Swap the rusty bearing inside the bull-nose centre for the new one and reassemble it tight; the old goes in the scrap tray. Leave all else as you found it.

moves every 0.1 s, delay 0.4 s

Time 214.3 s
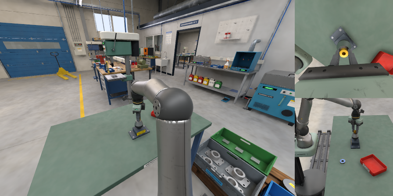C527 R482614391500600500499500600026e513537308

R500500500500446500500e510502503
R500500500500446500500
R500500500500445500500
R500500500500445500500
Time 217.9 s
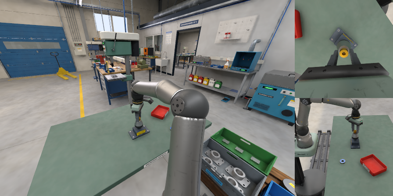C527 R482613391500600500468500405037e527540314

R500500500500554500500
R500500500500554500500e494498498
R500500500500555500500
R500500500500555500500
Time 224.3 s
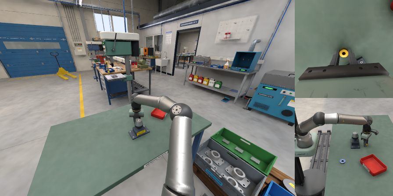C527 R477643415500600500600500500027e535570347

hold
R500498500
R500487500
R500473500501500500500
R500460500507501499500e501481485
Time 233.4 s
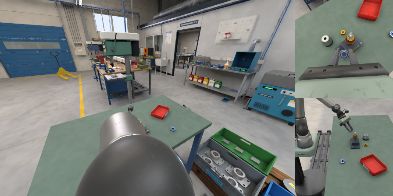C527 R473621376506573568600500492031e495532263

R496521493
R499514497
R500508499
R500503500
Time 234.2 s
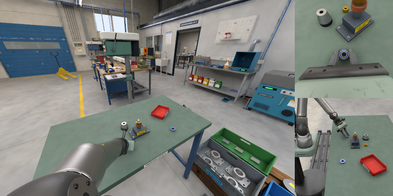C527 R467642365506573568600500492031e474540257

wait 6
R500500500500500500515
hold
R500499500
R500492499
R501482499
R507474509
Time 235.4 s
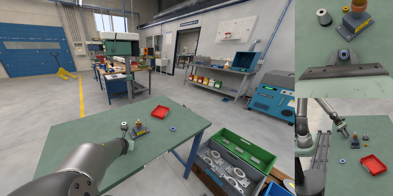C527 R467642365505573568600500492045e474540257

R514468522
R519466532
R521468536
R521472539
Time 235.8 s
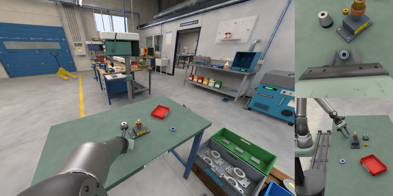C527 R467638365505573568600500492046e478538256

R521477538
R515488529
R508497518
R504501511e504500512
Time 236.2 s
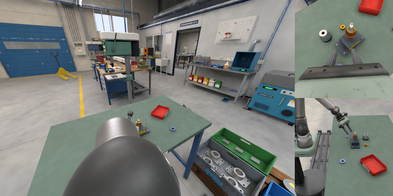C527 R474624377505574567600500492046e494532264

R504503509e495501507
R502507507e486502505
R501510505
R500507502
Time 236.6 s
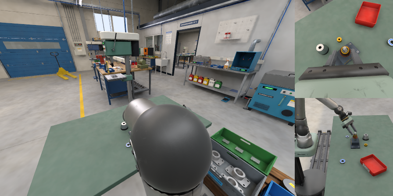C527 R481618390505574567600500492046e505530276

R500502501
hold
hold
R500500500500500500460
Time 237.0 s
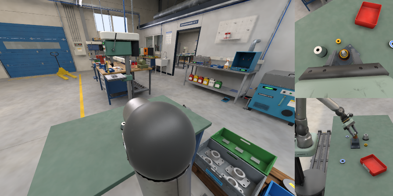C527 R482621393505573568600500492046e500531278

R500500500500500500460
R500500500500500500469
hold
R500498500
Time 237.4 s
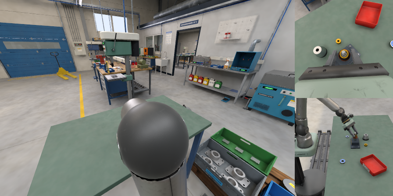C527 R482621393505573568600500492046e499531279

R500487500
R500477499
R499474499e560498511
R497476500
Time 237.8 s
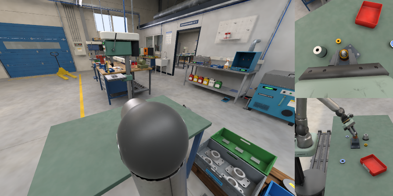C527 R482621393505573568600500492027e499531279

R489485497
R475500491
R464515487500499500500
R460524486500498500500e431503479
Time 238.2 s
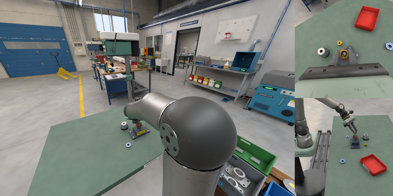C527 R482612393505573568600500492027e514530280

R459530486
R465536488500498500500
R470539489
R475540491
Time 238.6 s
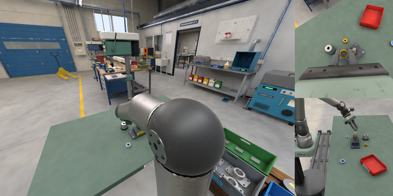C527 R470613389505573568600500493027e510530279

R483536494500499500500
R492529497
R498519499
R500512500
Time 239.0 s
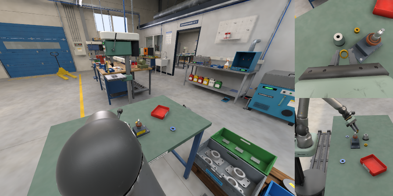C527 R455629384503573568600500495027e483535274

R501506499
hold
hold
R500500500
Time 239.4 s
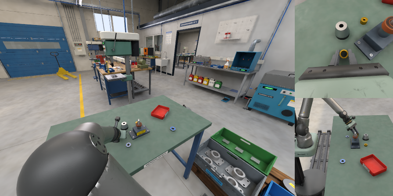C527 R452641383503573568600500496027e469541274

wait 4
R500500500500500500515
hold
hold
hold
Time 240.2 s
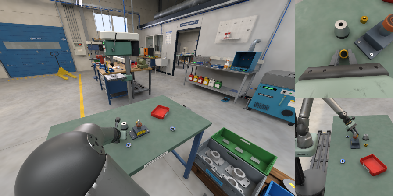C527 R452641383503573568600500496027e468542274

R500494498
R500481494
R502466491
R509455490
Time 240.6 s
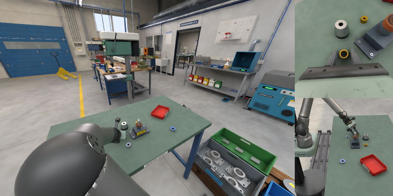C527 R452641383503573568600500496042e468542274

R515455493501501500518
R519465498
R519474502501501500500
R522476505501501500500e524495495
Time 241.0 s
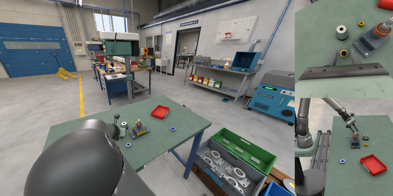C527 R453631380503573568600500496042e476538271

R530478510501501500500e513498490
R540481516502502499500
R543496522
R537514524501502500500
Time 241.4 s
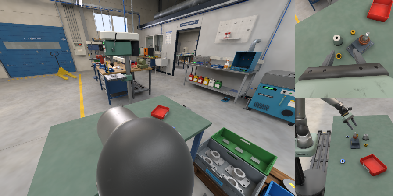C527 R461616379503572569600500495060e496531269

R525524520
R511524513
R504520509501500500500
R502515508
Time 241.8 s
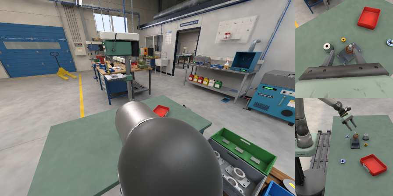C527 R477612387505571570600500493060e502530268

R498511504
hold
hold
R500500500
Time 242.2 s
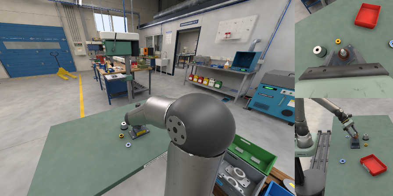C527 R482622392505571570600500492060e517530285

hold
hold
R500500500500500500460
R500500500500500500460
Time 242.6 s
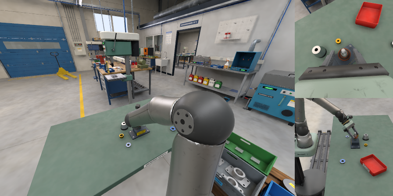C527 R482624393505570571600500492060e522531290

R500500500500500500460
R500500499500500500490
R500496500500500500490
R501485500500500500490
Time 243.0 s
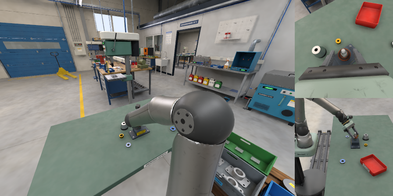C527 R482624393506571571600500492045e522532290

R501475499
R500472499e458496463
R500473500e461499468
R500473504e479500481
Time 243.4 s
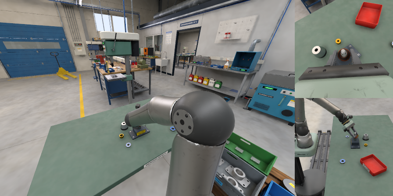C527 R482622393505571570600500492041e521531290

R507480509500502500500
R517491521500503500500
R526499532500504500500
R531504540500505501500
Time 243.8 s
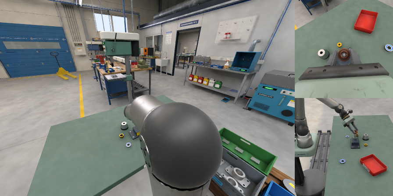C527 R482610393506570571600500492041e507530276

R530507541500506500500
R531510541500507500500
R532511541500507500500
R532512540500507500500
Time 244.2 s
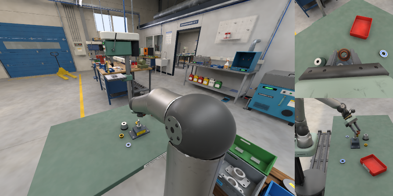C527 R491607404509571570599500487041e517530284

R532513540501507500500
R532514540501507500500
R531515539501507500500e513524535
R530516539501507499500e512526534
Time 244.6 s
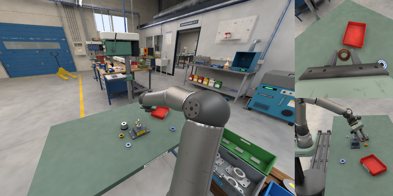C527 R505612422516572568597500477041e533537305

R529518537501506499500
R525520533501505500500
R521520526501504500500
R512518515501503500500
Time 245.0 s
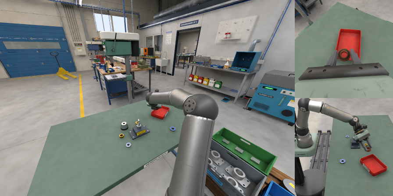C527 R519619440523571566594500466041e539547321

R505514506
R501507502
hold
hold
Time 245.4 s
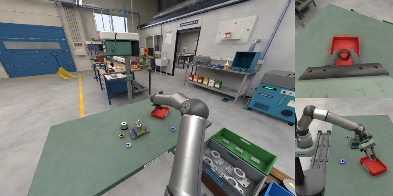C527 R529628453529571565591500460041e542558333

hold
hold
R499510499
R498521499e502507506
R498523500
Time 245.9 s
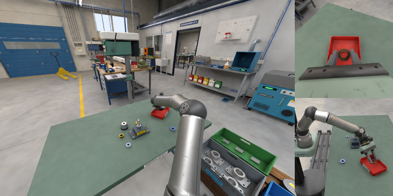C527 R530631454529570565591500459041e542560336

R500518500
R499510500
R500504500500500500515
hold
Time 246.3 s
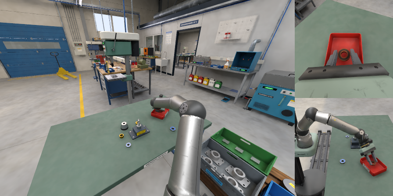C527 R529636454529570565591500459041e542561337

hold
hold
R500498500
R500488500
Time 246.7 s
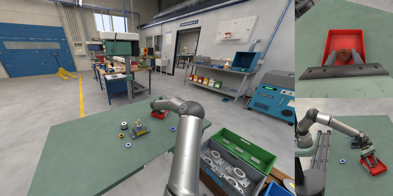C527 R529640454529570565591500459056e542563338

R500477499
R502475494
R504480486499501500500
R508486471499503500500e504479475
R511491457499504500504e503473466
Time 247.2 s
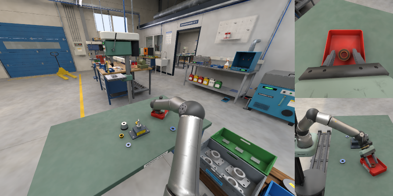C527 R529638454529570565591500459056e542562338

R514495449499504501500e499470460
R514498447499504501500e495471458
R515501446499505501500e491474458
R515503446498505501500e487476459
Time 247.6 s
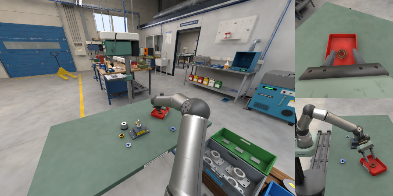C527 R530630449530571564591500458056e543555330

R515504447498505500500e483478460
R515506449499505500500e480481463
R513509456499504501500e482486469
R511510466
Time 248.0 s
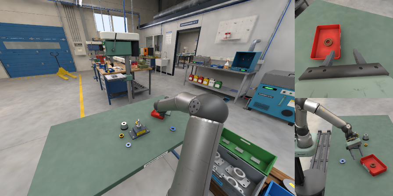C527 R537628424534571561587501452060e540542312

R508512481499501500500
R504511494499501500500
R502507500
hold
